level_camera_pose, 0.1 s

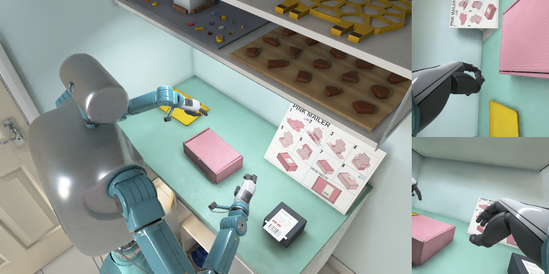R 114 999 701, -3 64 77, 64 -58 51, 33, tips 15 23 124, 21 70 125, 4 71 125. L -87 987 1093, -4 87 49, -100 0 -8, 0, tips 33 -78 95, 29 -110 122, 6 -40 64. Base. Camera 1962, -2 73 69, 100 3 0
R529750425497564577564442551033t500500500i500500500m500500500 L478747523496587549400500492000t500500500i500500500m500500500 B500500500

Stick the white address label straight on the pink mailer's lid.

R533751413503560580560435547028t500499500i500499500m500499500 Lt500499499
